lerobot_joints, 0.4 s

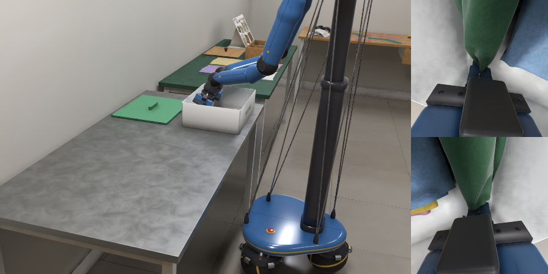R joints -23 12 61 -24 -59 -60, 536 -111 828, 38 -22 -90, 93 10 37, 7. L joints -22 11 62 -25 -59 -60, 534 118 828, 38 24 -90, -93 9 -37, 8. Torso joints 842. Base. Camera -132 2145 1612, 26 -89 -38, -95 -30 4
{"right_j1.pos": -22.6, "right_j2.pos": 11.7, "right_j3.pos": 61.1, "right_j4.pos": -24.4, "right_j5.pos": -58.7, "right_j6.pos": -60.3, "right_grip.pos": 8, "left_j1.pos": -22.1, "left_j2.pos": 11.1, "left_j3.pos": 61.9, "left_j4.pos": -24.8, "left_j5.pos": -59.2, "left_j6.pos": -60.3, "left_grip.pos": 8, "t1.pos": 841.6, "forward.pos": 0.0, "left.pos": 0.0, "turn_left.pos": 0.0}

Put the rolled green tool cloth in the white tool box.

{"right_j1.pos": -22.4, "right_j2.pos": 11.5, "right_j3.pos": 61.2, "right_j4.pos": -24.3, "right_j5.pos": -58.6, "right_j6.pos": -60.5, "right_grip.pos": 7, "left_j1.pos": -21.5, "left_j2.pos": 11.2, "left_j3.pos": 61.8, "left_j4.pos": -23.4, "left_j5.pos": -58.8, "left_j6.pos": -61.3, "left_grip.pos": 7, "t1.pos": 841.6, "forward.pos": 0.0, "left.pos": -0.2, "turn_left.pos": 0.0}
